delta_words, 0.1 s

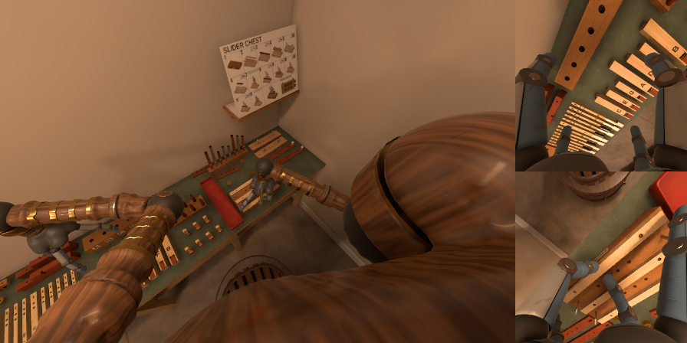R 28 891 432, 0 100 0, -61 0 79, 18, tips 0 -19 179, 143 0 160, 0 19 179, -146 0 157. L -703 735 152, 0 100 0, 91 0 42, 195, tips 0 110 179, 110 0 179, 0 -110 179, -110 0 179. Base. Head -25 56. Camera 1715, 0 83 55, 100 0 0

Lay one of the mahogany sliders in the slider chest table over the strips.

R up 3 close 1t500500500i503500497m500501500r501500500 L right 0 B500500500 E501500
